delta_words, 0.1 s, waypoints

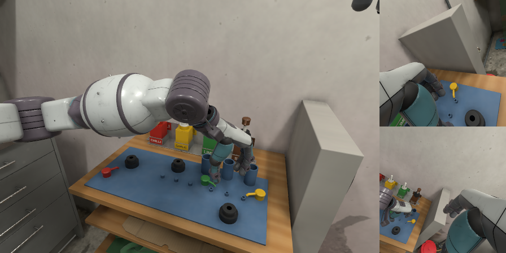R 174 -37 209, 0 100 0, 46 0 89, 119, tips 21 -14 152, 30 130 154, 6 130 155. L 114 349 435, 1 100 1, -87 1 -49, 60, tips 21 -17 153, 30 -98 155, 6 -98 155. Camera 472, 1 44 90, 100 -2 0

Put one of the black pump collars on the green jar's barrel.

R down 1 away 1 tipaway 0t500500500i500500500 L right 1 down 33 near 34 tipaway 2 ccw 3 tipright 1 close 2t500499500m500500500
